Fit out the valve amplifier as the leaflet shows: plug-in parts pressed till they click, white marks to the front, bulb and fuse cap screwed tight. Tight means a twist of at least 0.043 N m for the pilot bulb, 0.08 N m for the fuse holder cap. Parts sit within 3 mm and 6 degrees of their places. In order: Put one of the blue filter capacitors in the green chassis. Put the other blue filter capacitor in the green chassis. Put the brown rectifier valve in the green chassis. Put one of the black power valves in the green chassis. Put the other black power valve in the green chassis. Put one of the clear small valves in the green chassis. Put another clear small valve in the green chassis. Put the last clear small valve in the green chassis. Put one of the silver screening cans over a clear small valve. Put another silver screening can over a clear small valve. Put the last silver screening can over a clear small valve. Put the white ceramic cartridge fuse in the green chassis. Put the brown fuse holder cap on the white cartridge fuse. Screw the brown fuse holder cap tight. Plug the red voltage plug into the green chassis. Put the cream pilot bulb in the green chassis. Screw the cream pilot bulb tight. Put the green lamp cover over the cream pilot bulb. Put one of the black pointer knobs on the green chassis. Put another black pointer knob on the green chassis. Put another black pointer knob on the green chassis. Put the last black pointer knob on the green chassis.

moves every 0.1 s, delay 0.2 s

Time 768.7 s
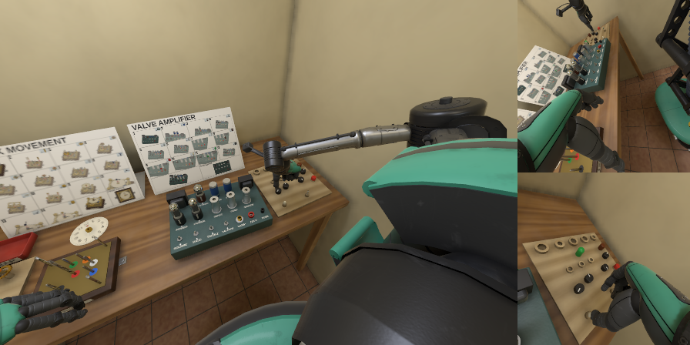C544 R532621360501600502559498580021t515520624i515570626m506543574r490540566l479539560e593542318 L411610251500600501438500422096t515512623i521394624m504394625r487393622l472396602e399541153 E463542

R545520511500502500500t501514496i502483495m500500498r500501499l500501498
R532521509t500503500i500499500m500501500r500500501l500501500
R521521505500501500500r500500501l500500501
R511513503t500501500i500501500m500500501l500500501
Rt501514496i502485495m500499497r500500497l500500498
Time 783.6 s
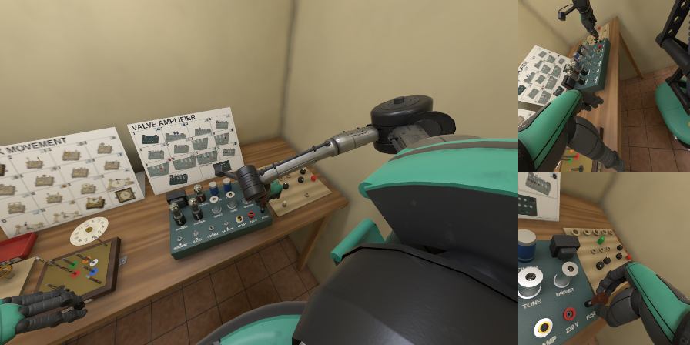C544 R511622339500600502548498588013t515532623i523560625m505561625r490542556l478542551e577545327 L411610251500600501438500422096t515512623i521394624m504394625r487393622l472396602e399541153 E463542

R500513500
R501515500500501500500
R500511500500507500500
R500504501500514500500
R500501500500523500500e481502506
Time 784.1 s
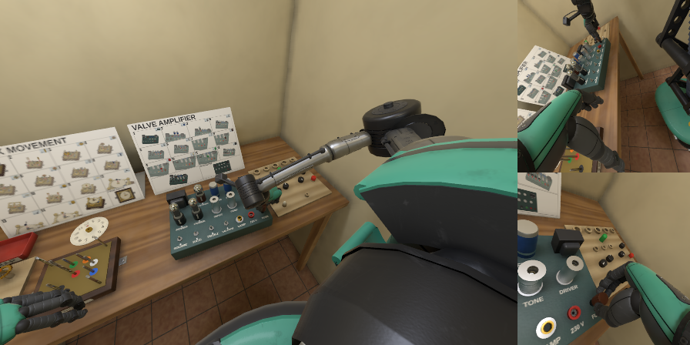C544 R510628338500600504549497587013t515532623i523560625m505561625r490542556l478542551e575547328 L411610251500600501438500422096t515512623i521394624m504394625r487393622l472396602e399541153 E463542

R500501500500530500500
R500501500500529500500
R500501500499523500500
R500501500499513500500
hold
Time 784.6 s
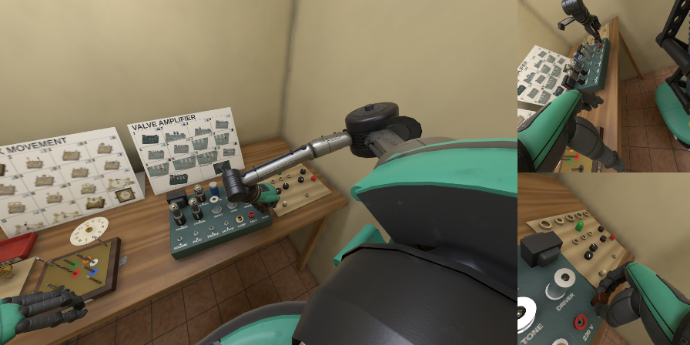C544 R510628339501600504581497559013t514533623i523560625m505561625r490542556l478542551e567550331 L411610251500600501438500422096t515512623i521394624m504394625r487393622l472396602e399541153 E463542

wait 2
Rt501509497i499495498m500495498
Rt500499500i500499500m500499500
Ri500501500m500501500
Rt500499500i500502500m500501500
Rt500499500i500502500m500502500
Rt500498500i500503500m500503500
Rt500497500i500503500m500504500
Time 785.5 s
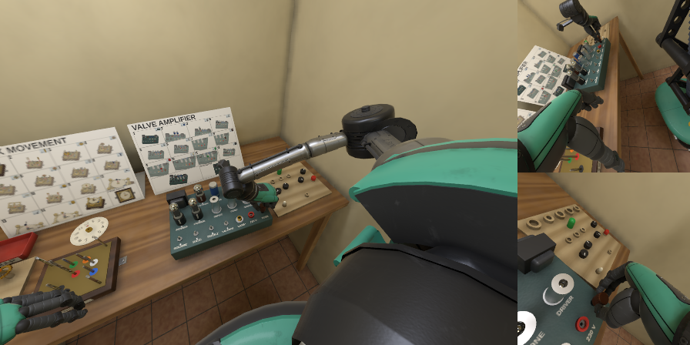C544 R510628339502600503585497553017t513531623i524562625m505563625r490542556l478542551e565550331 L411610251500600501438500422096t515512623i521394624m504394625r487393622l472396602e399541153 E463542

Ri500503500r500500501l500500501
Rt501498500i500503500r500500503
Rt501498501m501501500r500499503l501498505
R501499500499494500500t501499501r500498507l500499503
R502498500498483501500l501497504
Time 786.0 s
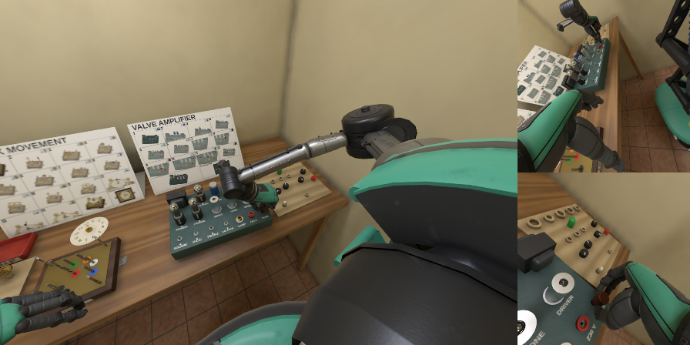C544 R510628339502600503585497553024t513527623i524566625m505567625r490542557l478542552e565551331 L411610251500600501438500422096t515512623i521394624m504394625r487393622l472396602e399541153 E463542

R502498500498469501500t501500500i500501500r500500503l501498503
R502499500499455500500r500500502e532489491
R501500500500446500500r500500502
R500500499500443500500l500501501
R500500499500442501500
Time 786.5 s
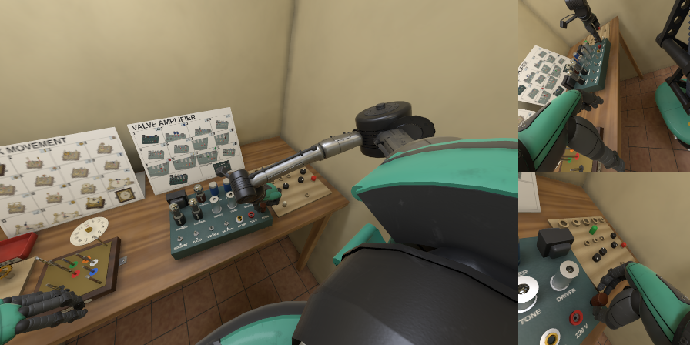C544 R511628339501600501557499583027t515526624i524568625m506568625r490541564l479538558e574548329 L411610251500600501438500422096t515512623i521394624m504394625r487393622l472396602e399541153 E463542

R500499500500442501500l500501501
R500499500501444501500l500500501
R500499499501447501500
R501500500500452501500
R501500500499459501500
